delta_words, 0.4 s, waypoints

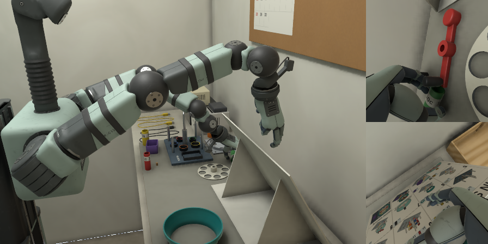R 209 319 796, -5 69 73, 31 70 -64, 81, tips 13 -11 103, 20 89 104, 5 90 105, -8 34 55. L 177 590 1158, 6 92 38, -99 1 13, 34, tips 13 -16 104, 19 -62 105, 5 -62 105, -8 -34 56. Base. Camera 620, -2 35 94, 100 5 0

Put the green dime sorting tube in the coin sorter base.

R right 0t500500500i500500500m500500500r500499500 L left 1 down 2 tipaway 0 close 15t500491500i500508500m500509500r500500500 B500500500
